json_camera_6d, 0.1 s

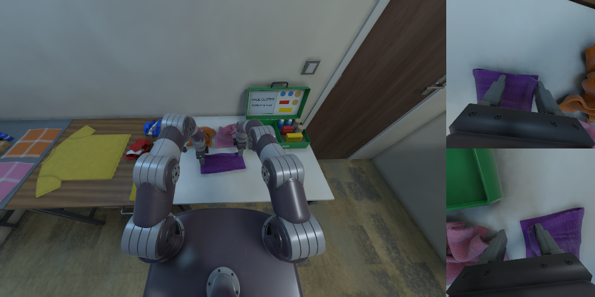R 107 13 985, 0 58 81, 8 81 -58, 60. L -131 63 946, 0 57 82, -8 -82 57, 60. Base. Head 0 54. Camera 839, 0 -58 -81
{"right": {"position": [0.107, 0.013, 0.985], "rotation": [0.997, -0.064, 0.045, 0.078, 0.809, -0.583], "gripper": 0.060}, "left": {"position": [-0.131, 0.063, 0.946], "rotation": [-0.997, 0.065, -0.044, -0.078, -0.818, 0.570], "gripper": 0.060}, "base": [0.000, 0.000, 0.000], "head": [0.001, 0.950]}

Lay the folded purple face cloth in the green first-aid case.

{"right": {"position": [0.107, 0.014, 0.978], "rotation": [0.997, -0.064, 0.045, 0.078, 0.809, -0.583], "gripper": 0.060}, "left": {"position": [-0.131, 0.063, 0.946], "rotation": [-0.997, 0.065, -0.044, -0.078, -0.818, 0.570], "gripper": 0.060}, "base": [0.000, 0.000, 0.000], "head": [-0.001, 0.949]}
